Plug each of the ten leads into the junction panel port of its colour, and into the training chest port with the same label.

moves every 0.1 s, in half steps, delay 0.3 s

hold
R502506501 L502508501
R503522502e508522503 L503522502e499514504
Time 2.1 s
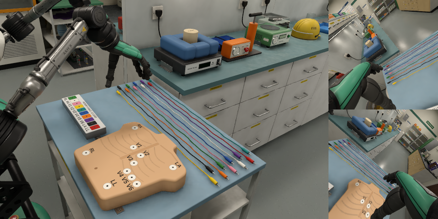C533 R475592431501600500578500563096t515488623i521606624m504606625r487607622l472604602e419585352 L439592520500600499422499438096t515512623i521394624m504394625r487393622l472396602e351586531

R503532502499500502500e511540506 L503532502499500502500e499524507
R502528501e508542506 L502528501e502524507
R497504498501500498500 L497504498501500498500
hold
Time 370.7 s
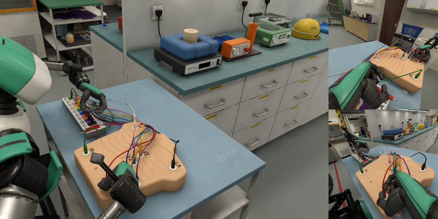C533 R464653386439573530543499590000t522537607i520555602m507544565r490541558l479540553e428652296 L437649464499567426400500501006t517468607i518438608m507456574r490460566l479461560e333627526

R500510496t498515491i500490499m500501500r500501500l500501500 L501494498502496505500
R499502497t496507495i498495502m500499505r500498502l501499502 L501486498504488511500
R499494497t495498499i496503504m500501507r500499505l501498506 L500480496505482518500
R499488497t495495500i496507504m500499509r500499508l501498507 L498478495505480522500
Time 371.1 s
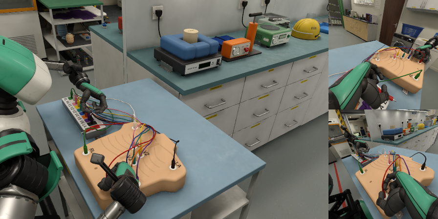C533 R464653386439573530543499590000t523537607i522555602m507544563r490542556l478541551e428652296 L437649464499567426400500501006t517468607i518438608m507456574r490460566l479461560e334627526

R504478495t497495500i498507503m500500506l500499505 L498480495507478523500
R512460493i498505502m500499504r500500504 L498484495508476524500
R519446489t500499500i499501501l500500501e536488504 L497490496508474524500
R523438489i499500500e542484505 L497494496507476523500e521474502
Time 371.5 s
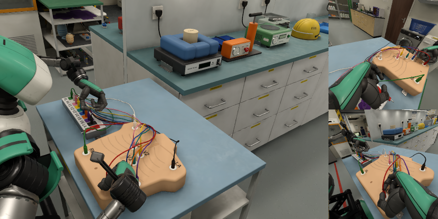C533 R464652385439573530543500590001t519535606i519558606m507544570r490541562l479539557e428651296 L437645463499569428401488490006t518468607i518438608m507456574r490460566l479461560e335625527

R523440489e543480507 L497494496507476523500
R520450490 L497494496507476523500
R512468493 L495498496506476525500
R505486498 L497498496506476525500
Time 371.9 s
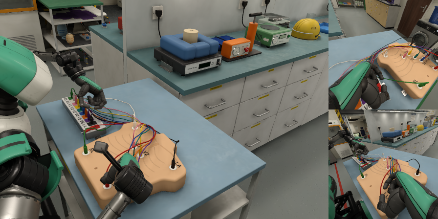C533 R468639383439573530543500590006t518532607i518562608m507543574r490541566l479539559e437648297 L436643463499574432410470469006t518468607i518438608m507456574r490460566l479461560e341618527

L499496497507476523500
L497498496507476523500
L498498495507476523500
L498498495506476525500
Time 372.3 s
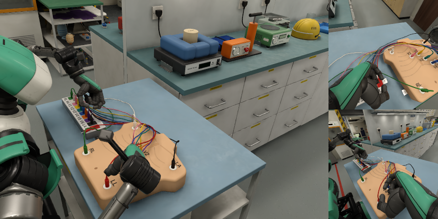C533 R471633382438573530543500590006t518532607i518562608m507543574r490541566l479539559e440645297 L436642462498576436424457451006t518468607i518438608m507456574r490460566l479461560e348612527

L497500496507478526500
L497500496508478524500
L497498496507476523500
L497500496507476523500
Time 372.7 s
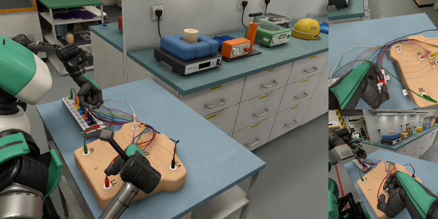C533 R471633382438573530543500590006t518532607i518562608m507543574r490541566l479539559e440646297 L435642461496579438440449438006t518468607i518438608m507456574r490460566l479461560e354607526

L497500496507476523500
L500500496507476523500
L500502496506476525500e534474481
L497502496506476525500
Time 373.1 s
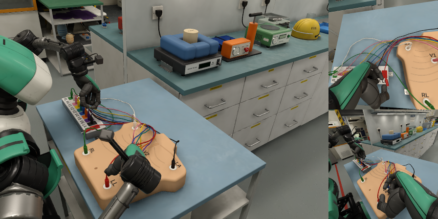C533 R471634382438573530543500590006t518532607i518562608m507543574r490541566l479539559e440646297 L434642461492581442465443425006t518468607i518438608m507456574r490460566l479461560e364601523

L497502496507476523500
L497502496507476523500
L497504496507478523500
L498504495507478523500
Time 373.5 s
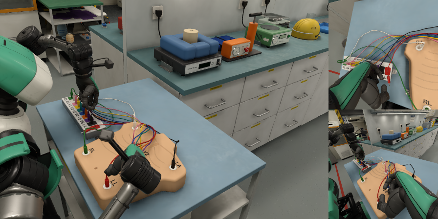C533 R471634382438573530543500590006t518532607i518562608m507543574r490541566l479539559e440646297 L434642460487582444490443419006t518468607i518438608m507456574r490460566l479461560e372596519

L498506495507476523500
L497506496506476525500
L497506496506476525500
L498506495507476523500e524484478
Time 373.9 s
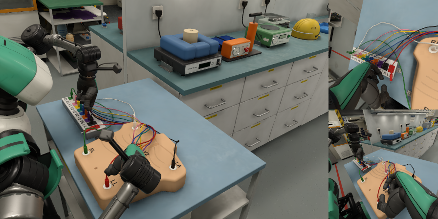C533 R471634382438573530543500590006t518532607i518562608m507543574r490541566l479539559e440646297 L433642459483582445511447416006t518468607i518438608m507456574r490460566l479461560e377594516

L498506495507476523500e520474472
R499500497 L497506496507476523500
L497508496507476523500e523492480
L497510496507476523500e522496482
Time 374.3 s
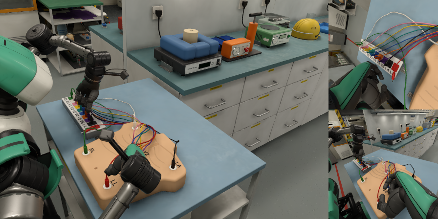C533 R471634382438573530543500590006t518532607i518562608m507543574r490541566l479539559e440646297 L433644459478581446536455418006t518468607i518438608m507456574r490460566l479461560e383592512

L497508496507476523500
L497508496506476525500e524500483
L497510496506476525500e520490476
L497512496507476523500e518488476
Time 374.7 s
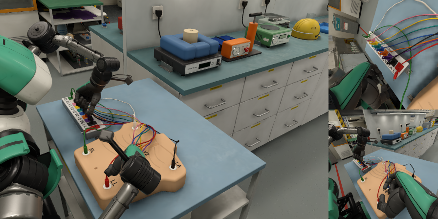C533 R471634382438573530543500590006t518532607i518562608m507543574r490541566l479539559e440646297 L432645458474580446557467425006t518468607i518438608m507456574r490460566l479461560e387589507

L497514496507476523500
L499520497507476523500
L499526497506480521500
L498528499506484516500
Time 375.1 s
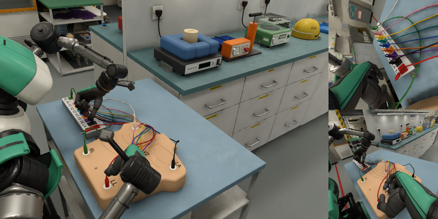C533 R471634382438573530543500590006t518532607i518562608m507543574r490541566l479539559e440646297 L432648457469577444575483436006t518468607i518438608m507456574r490460566l479461560e392587503

L500520500504490511500
L500508500
L500502500500498500500
hold
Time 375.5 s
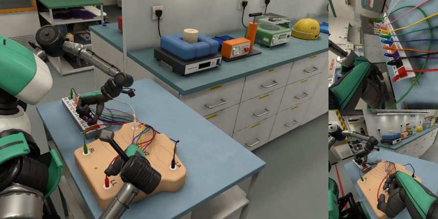C533 R471634382438573530543500590006t518532607i518562608m507543574r490541566l479539559e440646297 L431653456466575443585498447006t518468607i518438608m507456574r490460566l479461560e396590501

hold
hold
L497500501
L496500503
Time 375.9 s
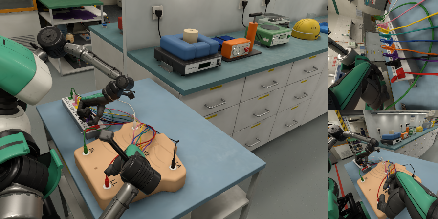C533 R471634382438573530543500590006t518532607i518562608m507543574r490541566l479539559e440646297 L431654456466574442586500449006t518468607i518438608m507456574r490460566l479461560e397591501

hold
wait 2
L499518502
L501536503
L502538501
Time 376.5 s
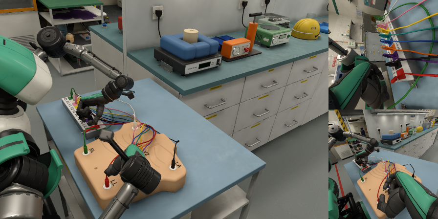C533 R471634382438573530543500590006t518532607i518562608m507543574r490541566l479539559e440646297 L431654457466574442586500449006t518468607i518438608m507456574r490460566l479461560e397591502

L500530500
L498524499
L496520498
L498512499
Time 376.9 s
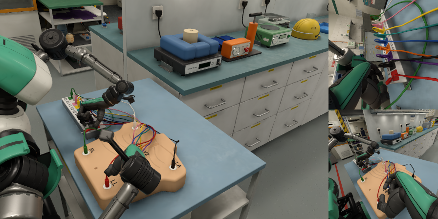C533 R471634382438573530543500590006t518532607i518562608m507543574r490541566l479539559e440646297 L431661457466574442586500449006t518468607i518438608m507456574r490460566l479461560e398595503

hold
Lt500495500i500504500
L500504500
Li500504500
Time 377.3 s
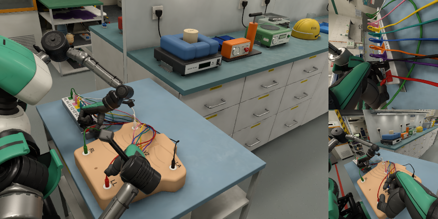C533 R471634382438573530543500590006t518532607i518562608m507543574r490541566l479539559e440646297 L431664457466574442586500449005t517468606i518438607m507456574r490460566l479461560e399595503

Lt501501499i500501499
Lt501496497i501506497m500500498r500500498l500500498
Lt502491495i502510495m500500497r500500497
Lt501490495i502511495m500500497r500500497l501500497
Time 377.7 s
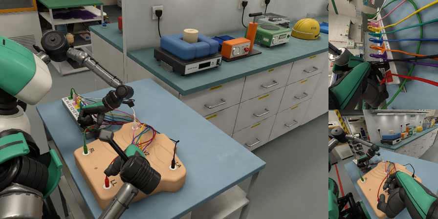C533 R471634382438573530543500590006t518532607i518562608m507543574r490541566l479539559e440646297 L431664457466575443586500449001t517464606i518440608m507456574r490460566l479461560e399595503

Lt501489495i502512495m500500497r500500497
Lm500500497r500500497l501499497
Li502512494m500500497r500500497
Lt501488494m500500497r500500497l500500498
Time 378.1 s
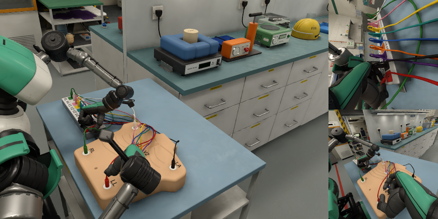C533 R471634382438573530543500590006t518532607i518562608m507543574r490541566l479539559e440646297 L431664457466575443586500449000t518464605i518441607m507456571r490460563l479461558e399596503

L501492498498502499500m500500497r500499497l500500498
L504472497497504496500
L505458498498506495500t501490494i502511494m500500497r499499498l500499498
L506458501497510492500t501494497i502507496l500499498e488476492
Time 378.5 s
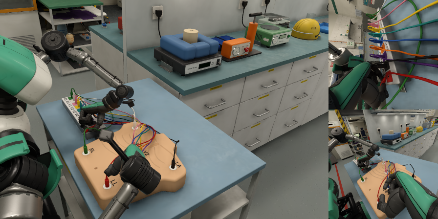C533 R471634382438573530543500590006t518532607i518562608m507543574r490541566l479539559e440646297 L431664457466575443586500449000t517464606i518441607m507456567r490460560l479460555e399595503

L506466501497512488500t500496498i501506497m500499498r500499499
L508474502496514485500l500499499
L510482503494516484500r500498499
L509484504494518484500
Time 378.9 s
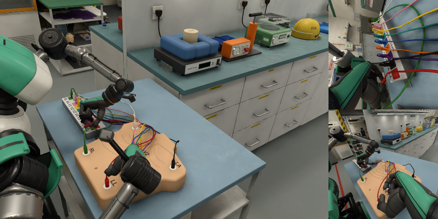C533 R471634382438573530543500590006t518532607i518562608m507543574r490541566l479539559e440646297 L432657457466575443584496445000t518464606i518441608m507456564r490459557l478459552e397592502

L507486503495520482500
L507488503495520482500
L510490503496520480500
L511490505494520479500
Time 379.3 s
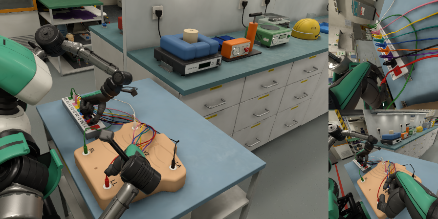C533 R471634382438573530543500590006t518532607i518562608m507543574r490541566l479539559e440646297 L434652457469577444575484436001t517464606i518442608m507455563r490457556l478458551e395590502

L509490504494520479500
L509490504494520479500
L511490505495522478500
L511490505495522478500
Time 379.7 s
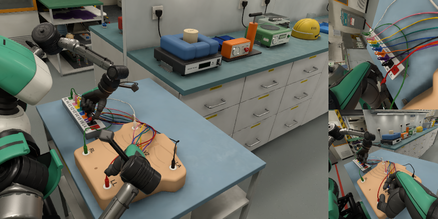C533 R471634382438573530543500590006t518532607i518562608m507543574r490541566l479539559e440646297 L436650458472579446560470426001t517464606i518442608m507455563r490457556l478458551e391588504

L509490504493522479500
L507492503493522479500
L509492504494522479500
L506492505495522478500
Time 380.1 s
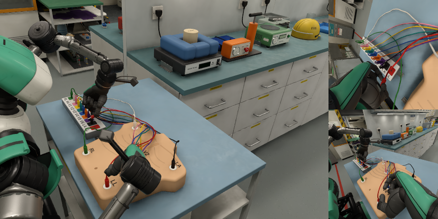C533 R471634382438573530543500590006t518532607i518562608m507543574r490541566l479539559e440646297 L439648459476581447544460419001t517464606i518442608m507455563r490457556l478458551e388588506

L505492504495522478500e471498515
L505492504494522479500e473500514
L505492504494522479500e475504515
L505494503493522479500
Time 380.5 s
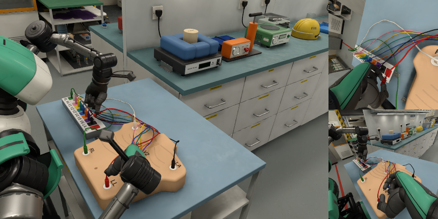C533 R471634382438573530543500590006t518532607i518562608m507543574r490541566l479539559e440646297 L441647460480582446522450416001t517464606i518442608m507455563r490457556l478458551e383588509

L503494504493522477500
L502494505495522478500
L503492504494522479500
L501494503494522479500
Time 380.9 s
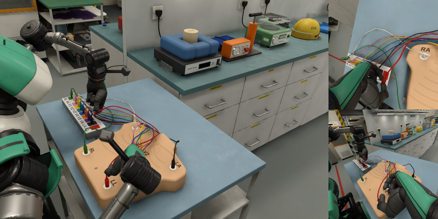C533 R471634382438573530543500590006t518532607i518562608m507543574r490541566l479539559e440646297 L442645461485582445500445417001t517464606i518442608m507455563r490457556l478458551e377589513

L501494503493520477500
L501494503493520479500
L500496504494522479500
L500496504495522478500
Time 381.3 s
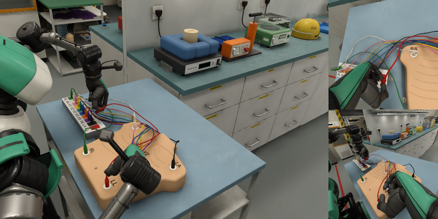C533 R471634382438573530543500590006t518532607i518562608m507543574r490541566l479539559e440646297 L443644462489582444474443422001t517464606i518442608m507455563r490457556l478458551e369593518

L500496504493522477500
L499494502493522479500
L499494502494522479500e467520513
L498496504494522479500
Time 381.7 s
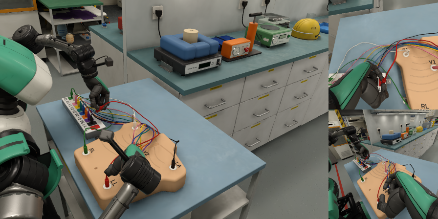C533 R471634382438573530543500590006t518532607i518562608m507543574r490541566l479539559e440646297 L443643463494581442453446430001t517464606i518442608m507455563r490457556l478458551e362599522

L498496504494522479500
L498496504494520479500
L499496502494520479500
L499498502493520479500
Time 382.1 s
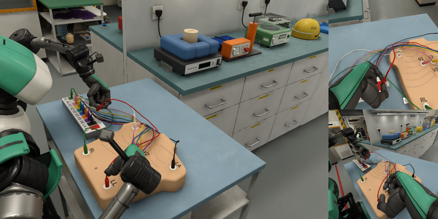C533 R471634382438573530543500590006t518532607i518562608m507543574r490541566l479539559e440646297 L443642463496579439436451441001t517464606i518442608m507455563r490457556l478458551e357602524

L499498502494522479500
L496496503494520479500
L496496503494520479500
L496498503493520481500
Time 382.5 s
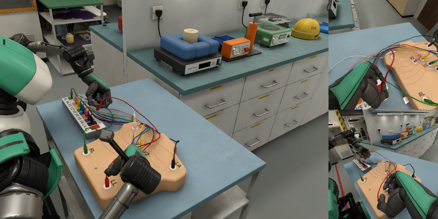C533 R471634382438573530543500590006t518532607i518562608m507543574r490541566l479539559e440646297 L443642464498577436421460454001t517464606i518442608m507455563r490457556l478458551e351608526

L496498503494520481500
L496498500494518481500
L494500499495518482500
L489502499495518482500
